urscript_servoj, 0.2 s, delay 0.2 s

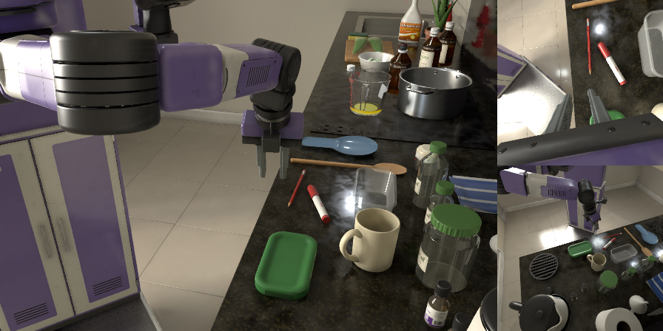R joints -3 101 -98 123 -77 59 -21, 461 404 1041, -27 20 -94, 61 79 -1, 30. Torso joints 468. Camera 1145 -46 1507, -76 43 -49, 50 87 -1
servoj([-0.0440, 1.7675, -1.7042, 2.1384, -1.3402, 1.0344, -0.3742])
rq_move(185)
set_torso([0.468])

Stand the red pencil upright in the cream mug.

servoj([-0.2369, 1.6775, -1.8115, 2.0359, -1.5402, 0.8983, -0.1036])
